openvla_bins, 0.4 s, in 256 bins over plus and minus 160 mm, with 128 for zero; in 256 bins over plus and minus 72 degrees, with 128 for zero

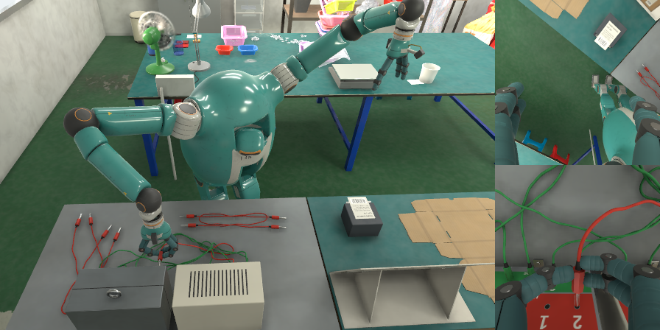R -281 293 1097, 0 82 57, 99 -8 11, 5, tips 0 -11 128, 12 10 130, -12 12 131. L 490 -295 1171, -2 76 65, -79 39 -47, 126, tips 0 75 145, 12 -74 147, -12 -74 147. Base. Camera 1052, 2 -76 -65

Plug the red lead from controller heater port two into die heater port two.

128 135 131 128 128 128 0 128 128 128 128 128 128 128 128 128 128 128 128 128 128 128 255 128 128 128 128 128 128 128 128 128 128 128 128
